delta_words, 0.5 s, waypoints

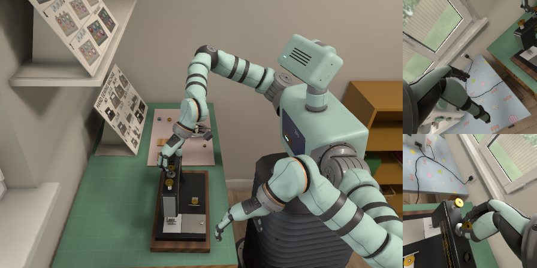R -74 704 773, 1 100 0, -80 1 -60, 15, tips 11 25 104, 21 50 105, 5 55 105. L 108 624 472, 0 100 0, 98 0 18, 81, tips 13 10 103, 18 -89 104, 3 -90 105. Base. Camera 966, 2 59 81, 100 -3 0

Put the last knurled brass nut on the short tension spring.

R left 2 away 4 tipaway 1 cw 63 tipleft 1 close 15t500511497i499497499m500490497 L right 0 tipaway 0 B500500500
